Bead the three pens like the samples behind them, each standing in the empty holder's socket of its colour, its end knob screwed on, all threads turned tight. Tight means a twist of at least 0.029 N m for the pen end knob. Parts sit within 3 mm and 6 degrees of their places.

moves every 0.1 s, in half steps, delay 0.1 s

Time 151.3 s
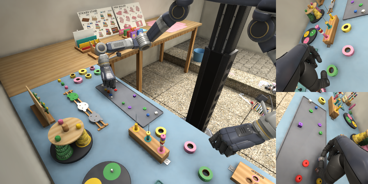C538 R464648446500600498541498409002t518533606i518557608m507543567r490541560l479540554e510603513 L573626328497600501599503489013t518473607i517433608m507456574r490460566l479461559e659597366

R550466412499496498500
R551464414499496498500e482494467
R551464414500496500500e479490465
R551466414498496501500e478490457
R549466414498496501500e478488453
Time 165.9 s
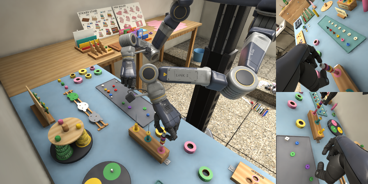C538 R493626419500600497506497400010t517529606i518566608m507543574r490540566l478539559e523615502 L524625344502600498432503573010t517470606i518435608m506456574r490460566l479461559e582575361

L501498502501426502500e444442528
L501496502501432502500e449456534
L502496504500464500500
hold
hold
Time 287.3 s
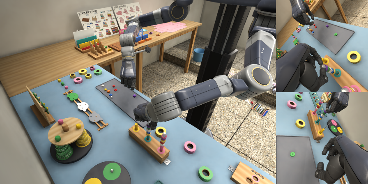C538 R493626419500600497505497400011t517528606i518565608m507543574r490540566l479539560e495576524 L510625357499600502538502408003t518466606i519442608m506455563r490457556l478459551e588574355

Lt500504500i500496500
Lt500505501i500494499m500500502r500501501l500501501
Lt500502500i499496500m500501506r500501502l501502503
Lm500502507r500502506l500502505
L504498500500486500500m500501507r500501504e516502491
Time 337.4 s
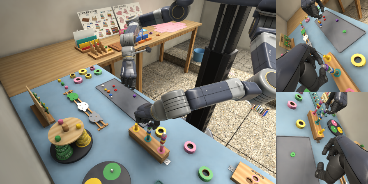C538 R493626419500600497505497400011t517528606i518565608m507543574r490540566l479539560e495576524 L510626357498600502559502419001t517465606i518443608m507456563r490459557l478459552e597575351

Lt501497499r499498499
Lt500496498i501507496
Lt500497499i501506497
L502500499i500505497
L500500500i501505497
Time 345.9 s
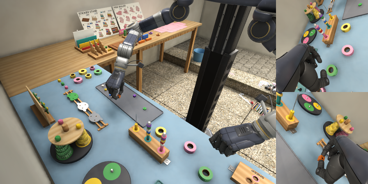C538 R477635408499600497452497412003t518533606i519559608m507544566r490542559l478541554e494585509 L573626329498600500599502488011t518471606i517435608m507456574r490460566l478461560e666584360

R544466419500522500500e483496403
R546466418500522500500e490492398
R544464419498522501500e496486393
R543466421498520501500e503484394
R543468426500518500500e509480398
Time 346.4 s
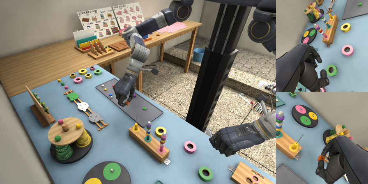C538 R489625384498600498435497424003t518533606i519559608m507544566r490542559l478541554e492582480 L573626329498600500599502488011t518471606i517435608m507456574r490460566l478461560e666584360

R534474442500516500500e512482419
R523482462498512501500e512486445
R511490485
R502496499
hold
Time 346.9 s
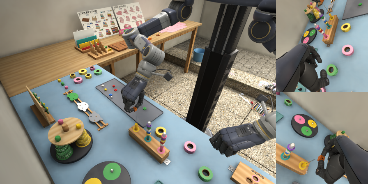C538 R495621372498600498427497432003t518533606i519558608m507544566r490542559l478541554e494579468 L573626328498600500599503488011t518471606i517435608m507456574r490460566l478461560e666584360

hold
hold
hold
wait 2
R500500504
hold
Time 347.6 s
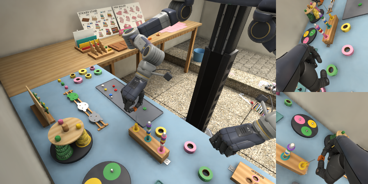C538 R495621372498600498427497432003t518533606i519558608m507544566r490542559l478541554e494579468 L573626329498600500599503488011t518471606i517435608m507456574r490460566l478461560e666584360

hold
hold
R507502497
R514506492
R510508494
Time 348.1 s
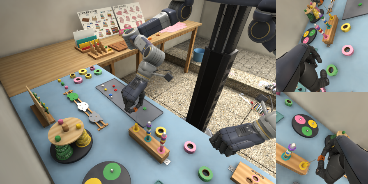C538 R497622371498600498427497431003t518533606i519558608m507544566r490542559l478541554e494579467 L573626329498600500599502488011t518471606i517435608m507456574r490460566l478461560e666584360

R503510501
R502508504
R500506504
R499506503
R499508503
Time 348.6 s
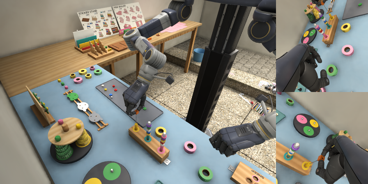C538 R497624371498600498427497432003t518533606i519558608m507544566r490542559l478541554e495580466 L573626329498600500599502488011t518471606i517435608m507456574r490460566l478461560e666584360

R502520504
R500536504
R500554504
R499564503e512522502
R501552502
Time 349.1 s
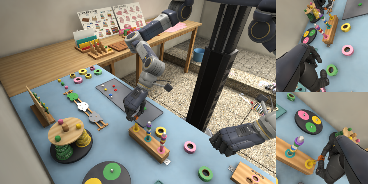C538 R497636371498600498427497432003t518533606i519558608m507544566r490542559l478541554e497585468 L573626329498600500599503488011t518471606i517435608m507456574r490460566l478461560e666584360

R500532504500500500500
R502514504
hold
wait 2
Rt500501500i500498499
R499498503t501500500i500499500
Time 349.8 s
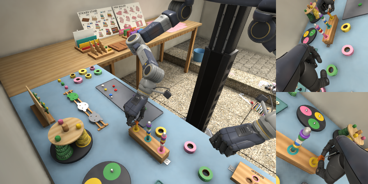C538 R497640371498600498427497432003t518533606i519559608m507544566r490542559l478541554e498587468 L573626329498600500599503488011t518471606i517435608m507456574r490460566l478461560e666584360

Rt500498500i500502500
Rt500496501i500503500
Rt500495501i500504499
Rt499495501i499506500m500500502r500500502l500500501
Rt499498499m500499505r500498503l500500502
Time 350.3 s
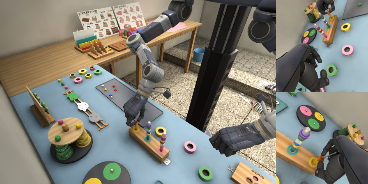C538 R497640371498600498427497432009t518529607i518562608m507544566r490542559l478541554e498587468 L573626329498600500599503488011t518471606i517435608m507456574r490460566l478461560e666584360

Ri499503500m500500505r500499505l500500503
Rm500499505r500499504l500500502
Rr500500502l500500502
R502490504m499500502r500500502
R502476504500498500500
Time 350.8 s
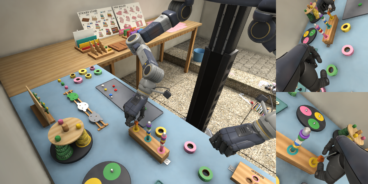C538 R497640371498600498427497432012t517528606i517566608m507543573r490540565l478540557e498587468 L573626329498600500599503488011t518471606i517435608m507456574r490460566l478461560e666584360

R499452503500496500500m500500501l501500501
R499424503500494500500m500500501e481464497
R489416511500492500500e476460506
R471430525500492500500l500499501e476470525
R452450542499492498500e476480545
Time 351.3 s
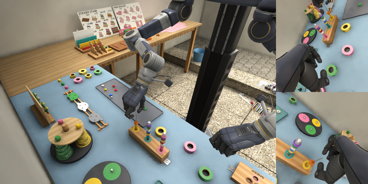C538 R495624372498600498431497428012t517528606i517566608m506543574r490540566l479540558e493579471 L573626328497600500599503488011t518471606i517435608m507456574r490460566l478461560e666584360

R433462558499490498500e476486567
R424472573500490500500e479492580
R423482580500490500500l501500501e486496586
R429494584500490500500e496504588
R438506589500490500500e505508589
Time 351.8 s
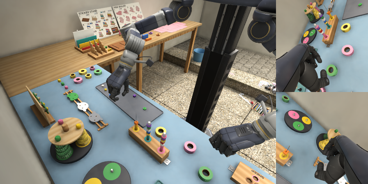C538 R476616390498600498438497422012t517528606i517566608m506543574r490540566l479539559e488578493 L573626329498600500599503488011t518471606i517435608m507456574r490460566l478461560e666584360

R446518592500490500500e514514585
R451528594500490500500e523518586
R457538594500490500500e530520581
R463544593500490500500e534520575
R465546593500490500500
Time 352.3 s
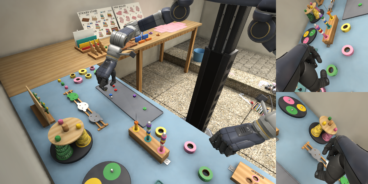C538 R462623416499600497446497416012t517528606i517566608m506543574r490540566l479539560e496583518 L573626329498600500599502488011t518471606i517435608m507456574r490460566l478461560e666584360

R465546593502490499500
R465548593502490499500
R465546593500490500500e537510547
R466546595501490502500e535508542
R466546595501490502500e533512532
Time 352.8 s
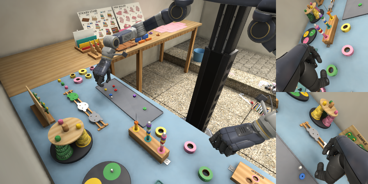C538 R452636441499600497454497411012t517528606i517566608m506543574r490540566l479539560e507587533 L573626329498600500599502488011t518471606i517435608m507456574r490460566l478461560e666584360

R467546592500490500500e528514521
R466546590500490500500e522512512
R471538580500492500500
R479528559501494502500
R487516536503494501500
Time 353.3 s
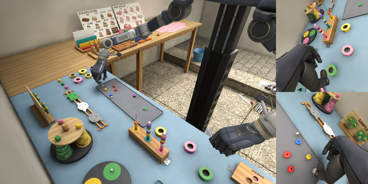C538 R443649465499600497461497408012t517528606i517566608m506543574r490540566l479539560e513591536 L573626329498600500599502488011t518471606i517435608m507456574r490460566l478461560e666584360

R495506515
R502500504500500500500
hold
hold
hold
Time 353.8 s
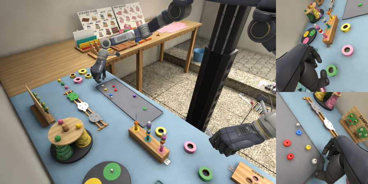C538 R442650468499600497463497407012t517528606i517566608m506543574r490540566l479539560e513591536 L573626329498600500599502488011t518471606i517435608m507456574r490460566l478461560e666584360

hold
R501498497
hold
hold
hold
R503522501
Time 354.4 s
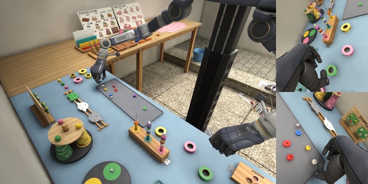C538 R442650468499600497463497407012t517528606i517566608m506543574r490540566l479539560e513591536 L573626329498600500599502488011t518471606i517435608m507456574r490460566l478461560e666584360

R503544501
R503546501
R501536502e500510489
R503520501
hold
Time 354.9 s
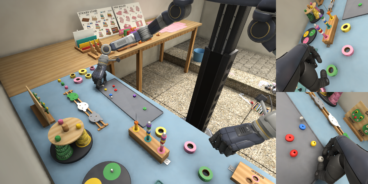C538 R442660468499600497463497407012t517528606i517566608m506543574r490540566l479539560e514594533 L573626329498600500599502488011t518471606i517435608m507456574r490460566l478461560e666584360

hold
hold
Rt500504500i500496500
Rt501505500i501495500
Ri501495500
Rt500502500i501495500
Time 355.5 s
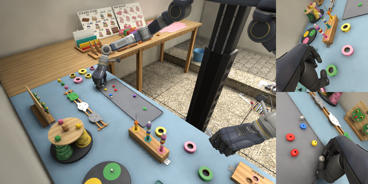C538 R442660468499600497463497407006t518532606i518562608m506543574r490540566l479539560e514594533 L573626329498600500599502488011t518471606i517435608m507456574r490460566l478461560e666584360

Rt500501500i501495500
Rt499501500i500495500
Rt500499500i500499499
Rt500501499i500498498m500500499r500500499l500500499
Rm500500497r500500497l500500497
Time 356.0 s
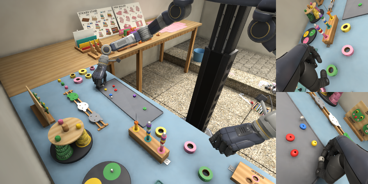C538 R442660468499600497463497407004t517532606i518559608m506543574r490540566l479539559e514594533 L573626329498600500599502488011t518471606i517435608m507456574r490460566l478461560e666584360

R501492502t500503499i500497499
R502480499m500500497r500500497
R507464491m500500497r500500497l501500498
R515454479i501496498m500500497l501501498
R529456451m500500497r500501497l500501498e490484506
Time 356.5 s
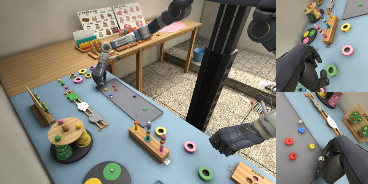C538 R443653465499600497463497407003t518533607i518559608m506544569r490540561l479540555e514592535 L573626329498600500599502488011t518471606i517435608m507456574r490460566l478461560e666584360

R543464426e486488497
R551468414e482492488
R550470412e477494481
R552470411e474494474
R552468411
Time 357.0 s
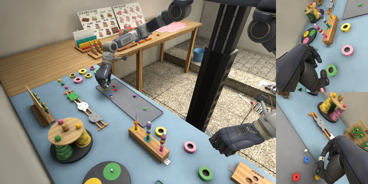C538 R456644442499600498463498407003t518533607i519559608m506544567r490541560l478541554e508590532 L573626329498600500599502488011t518471606i517435608m507456574r490460566l478461560e666584360

R552468411
R550470412
R551470414e464494446
R550470412e464492441
R552468411e467492431
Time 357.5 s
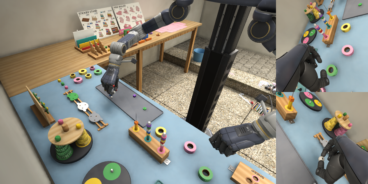C538 R470636417499600498463498407003t518533607i519559608m506544567r490541560l478541554e499589518 L573626329498600500599502488011t518471606i517435608m507456574r490460566l478461560e666584360

R552470413e469492426
R551470414e471490421
R550468412e476488417
R550468412e482484412
R551470414e488482410
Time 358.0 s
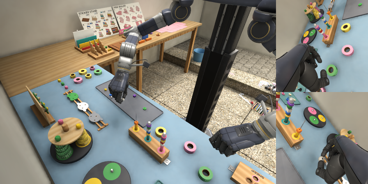C538 R484627392499600498463498407003t518533607i519559608m506544567r490541560l478541554e492585496 L573626329498600500599502488011t518471606i517435608m507456574r490460566l478461560e666584360

R549470416e492480410
R547472420e499478414
R537478439
R526482459
R513490479
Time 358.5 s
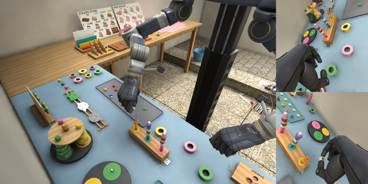C538 R495621372499600498463498407003t518533607i519559608m506544567r490541560l478541554e492580475 L573626328498600500599502488011t518471606i517435608m507456574r490460566l478461560e666584360

hold
hold
hold
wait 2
R500500504
hold
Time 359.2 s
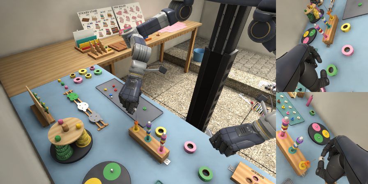C538 R495621371499600498463497407003t518533607i519559608m506544567r490541560l478541554e492580475 L573626329498600500599503488011t518471606i517435608m507456574r490460566l478461560e666584360

hold
hold
R509502501
R516504497
R513506499
R505508502
